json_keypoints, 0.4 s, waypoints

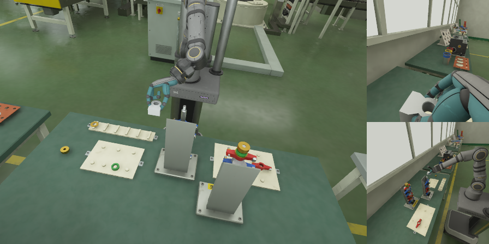R 556 -52 303, 64 -1 -77, 1 -100 2, 15, tips 13 20 104, 14 57 105, 6 38 52. Base. Camera 1080 92 721, -75 -6 -66, -17 98 10
{"arm": {"points": [479.2, -50.3, 394.7, 556.2, -34.1, 302.5, 556.6, -69.0, 303.3], "thumb": [12.7, 19.9, 104.2], "index": [13.7, 56.8, 105.3], "middle": [5.8, 37.9, 52.4]}, "base": [0.0, 0.0, 0.000]}

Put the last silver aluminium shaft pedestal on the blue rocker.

{"arm": {"points": [479.4, 36.9, 444.2, 556.5, 45.3, 352.1, 556.6, 24.9, 352.6], "thumb": [13.9, 31.4, 101.5], "index": [14.9, 45.0, 102.2], "middle": [5.8, 37.9, 52.3]}, "base": [0.0, 0.1, 0.000]}
